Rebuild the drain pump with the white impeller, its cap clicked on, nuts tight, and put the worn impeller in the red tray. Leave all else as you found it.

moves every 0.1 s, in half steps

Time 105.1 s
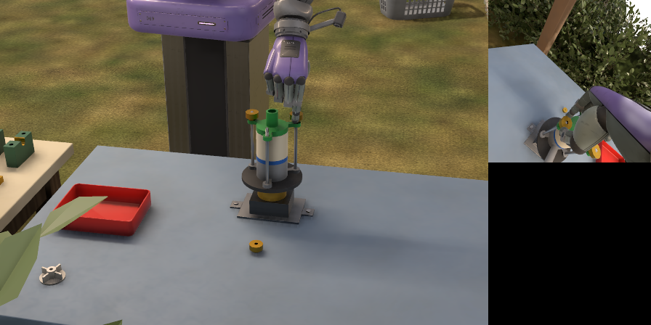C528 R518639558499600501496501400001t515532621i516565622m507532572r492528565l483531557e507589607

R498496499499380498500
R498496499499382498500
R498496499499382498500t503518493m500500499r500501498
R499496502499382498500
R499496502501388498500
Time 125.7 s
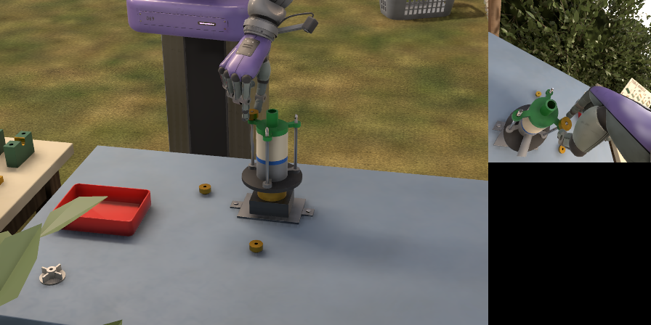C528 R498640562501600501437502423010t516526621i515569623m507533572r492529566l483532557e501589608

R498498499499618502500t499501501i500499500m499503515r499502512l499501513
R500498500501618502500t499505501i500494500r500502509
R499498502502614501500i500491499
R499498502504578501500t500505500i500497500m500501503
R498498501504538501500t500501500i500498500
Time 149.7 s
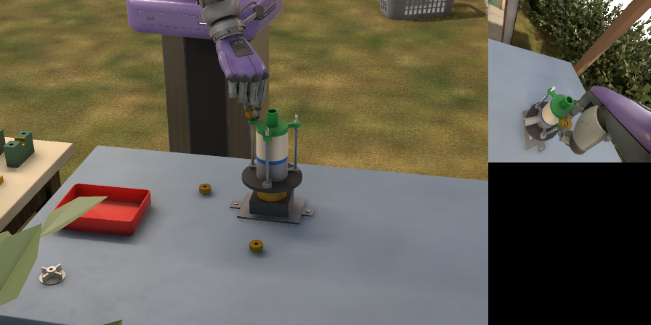C528 R498639562499600501547501412002t517531621i515564622m507532571r492528565l483531557e476589609

R498498501500556500500i500501500
R498498501500592500500
R498498501500612500500t500500499i500501500
R499498502500620500500t501499500
R500498500499620502500t501497500i500503500
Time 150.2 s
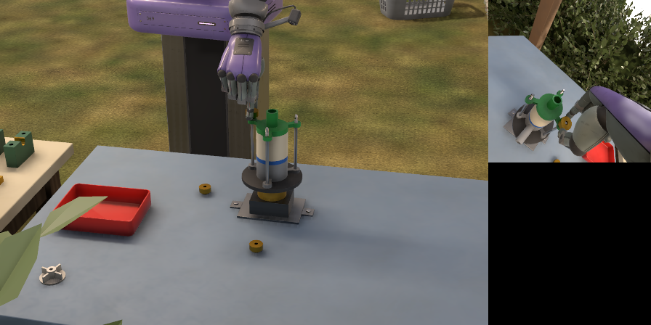C528 R498639562501600502473502404006t516529621i515567623m507532572r492528566l483530557e492589613

R500496500499618504500i500503500
R498498499499618502500t500497500m500500503r500500502l500500502
R498498501499618502500t498501501i500497500m499504514r499503511l499503513
R499498502501620502500t498504501r499503511l499503513
R499498502504612501500
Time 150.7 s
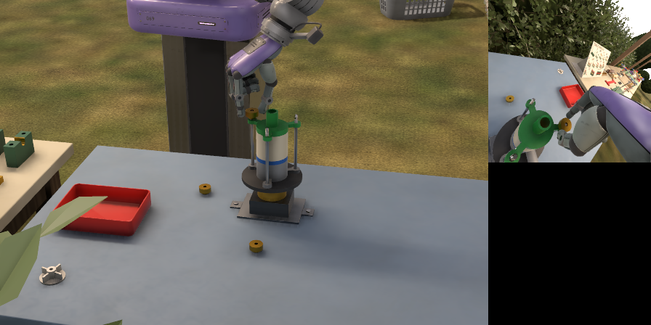C528 R498639562501600499407501464009t516526622i515568623m506533581r492529573l482531564e511589596

R500498500504576501500t499505500i500496500
R498498501502538501500t501506498i501495499
R498498501502510501500t502514495i502487497m500499497r500499496l501499497
R499498502502498501500t503521491i503480494m501498496
R499498502502490501500t503521492m501498496r500499496l502499496
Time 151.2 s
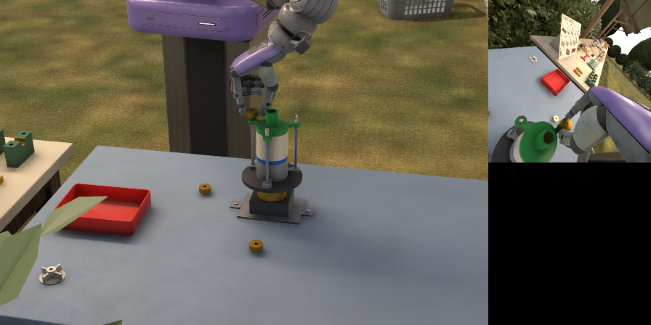C528 R498639562500600500400500509005t514529622i516564622m506535584r492530576l482532568e514589586

R499498502500478500500m500498496r500499496l502500496
R497498503500442500500t502518494i502483496m500498496r500499496l502500496
R497498503501406498500t501516495i502486497m500499496r500499496l501499496
R497498503501386498500t501514495i502488497m500499496r500499496l501499496
R499498502498380499500t500516494i502487496m500499496r500499496l500499496
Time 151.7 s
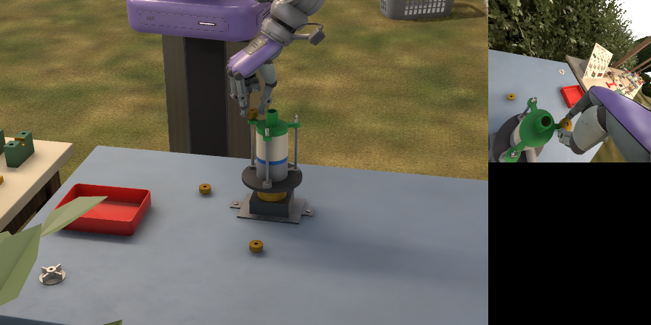C528 R498639562501600502412501452003t517529622i516563622m507533578r492529571l484530561e508589600

R499498502498382499500t499519493i502485496m500499496r500499496
R497498503499382498500t499520493i503482495m500499496r500499496l500500498
R497498503499380498500i503481495m500500496r500500496
R498498501499382498500t499519493i503480494l500501499
R498498501499382498500m500500497r500500497
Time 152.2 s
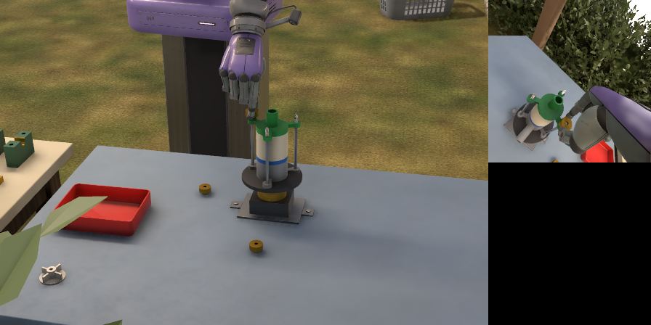C528 R498639562499600502497502400002t517531622i515564622m507532572r492528566l483530557e487589613

R498496501497390497500t499514495i503484496r500500498
R496496501497432497500t500505499i501495499m500500501r500499500
R496498501499488498500t501500500i500501500r500500501l500499501
R498498501501548498500t500499500
R499498502501592498500
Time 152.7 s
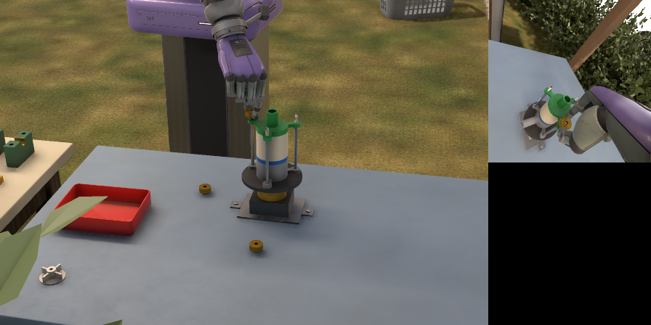C528 R498639562499600501533501406005t517530622i516566623m507532573r492528566l483530557e479589611

R499498502500614500500t500499500i499500500
R500498500499618502500t500498499i499502500
R500498500499620502500t500495499i500505500m500501503r500500503l500500502
R500496500498622501500t499496500i500504500m500502507l500500505
R498498499499620502500m500501506r499502506l500502510
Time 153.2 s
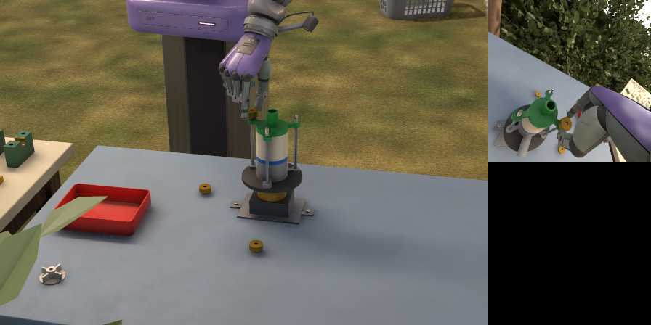C528 R498639562501600501437501423011t516525621i515570623m507533576r492528569l483530560e501589608

R498498499501620502500t499501501i500500501m499504511r499503509l499503511
R498498499501618502500t499505500i500496500
R499498502501612502500t499505500l500501505
R499498502502576501500t499505500i500494499m500501502
R498498501502538501500t500499500i500495499
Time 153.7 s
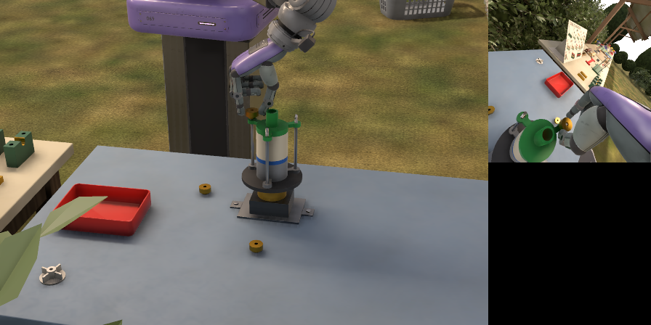C528 R498639562501600499400501504008t515528622i515567623m506537586r491531578l482532570e514589587

Ri500497500
R499498502502498501500t501504499i500501500
R499498502502490501500t501513496i501493498m500499497r500499497l501500498
R499498502500478500500t502521493i502484496m500498496r500499496l502499496
R498498501501442498500t502521492i503481495m500498496r500499496
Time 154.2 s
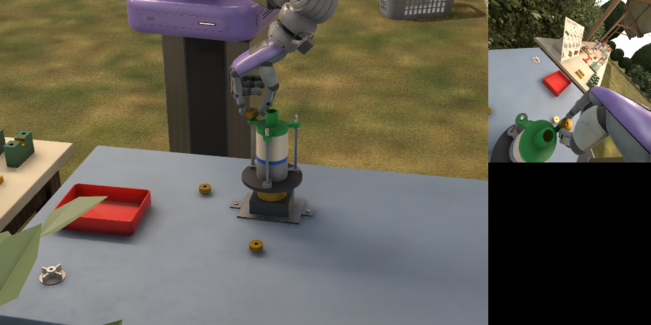C528 R498639562500600500400500502005t515530621i515564622m506536584r491530577l482532568e514589588

R498498501501406498500m500498496r500499496l502499496
R498498501498386499500m500498496r500499496l501499496
R498498501498382499500i503483495m501499496r500499496l501499496
R498498501498382499500m501499496r500499496l501499496
R498498501498382499500m500499496r500499496l501500497
